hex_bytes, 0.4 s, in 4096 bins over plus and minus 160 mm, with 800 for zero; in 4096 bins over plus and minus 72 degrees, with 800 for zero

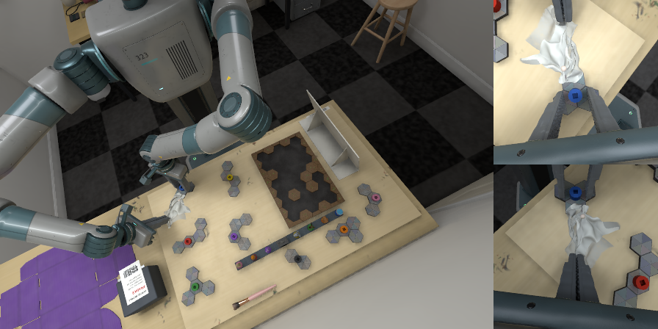R -435 824 135, 21 91 36, 87 0 -50, 2. L -381 828 267, -6 99 -16, -93 0 36, 42. Base. Camera 1700, -13 91 38, 99 14 0

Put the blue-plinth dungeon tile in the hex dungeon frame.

800800800800800800F5780C80580B8037E7801AC0800800800
